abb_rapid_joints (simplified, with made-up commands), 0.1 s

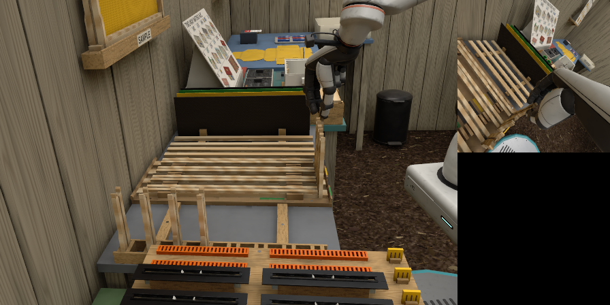R joints 8 -22 133 -61 73 69, 402 -171 168, 0 -1 -100, 17 -99 1, 17, tips 20 47 176, 33 80 176, 9 90 178, -15 61 79, -31 59 72. Torso joints 402. Base. Camera 703 847 537, -5 -91 -42, -100 8 -5
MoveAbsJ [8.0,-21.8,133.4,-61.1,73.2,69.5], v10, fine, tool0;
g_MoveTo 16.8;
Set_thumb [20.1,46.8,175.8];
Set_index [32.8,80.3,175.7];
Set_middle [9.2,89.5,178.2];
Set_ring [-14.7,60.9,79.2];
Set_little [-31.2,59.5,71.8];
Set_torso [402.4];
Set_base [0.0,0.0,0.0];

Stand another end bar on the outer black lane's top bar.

MoveAbsJ [8.0,-23.3,135.1,-61.2,71.2,71.8], v80, fine, tool0;
g_MoveTo 1.4;
Set_thumb [20.1,58.8,172.8];
Set_index [32.9,81.1,175.6];
Set_middle [8.6,77.7,173.7];
Set_ring [-14.7,60.7,79.2];
Set_little [-30.2,58.9,72.2];
Set_base [-0.1,0.0,0.0];
